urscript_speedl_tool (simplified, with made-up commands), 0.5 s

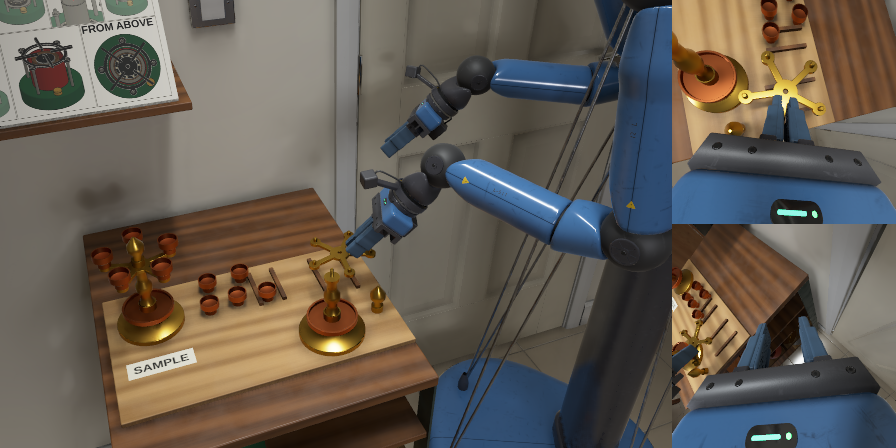R 115 688 1229, -71 71 2, 23 21 95, 42. L 36 745 961, -64 77 1, 0 -2 100, 9. Base. Camera 845, 0 59 81, 100 0 0

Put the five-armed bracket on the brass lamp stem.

right: speedl(in_tool([0.000, 0.000, 0.000, 0.00, 0.00, 0.00]), a=5)
right: rq_move(142)
left: speedl(in_tool([0.095, -0.155, -0.113, 0.04, 0.00, -0.04]), a=5)
left: rq_move(255)
set_base([0.000, 0.000, 0.000])
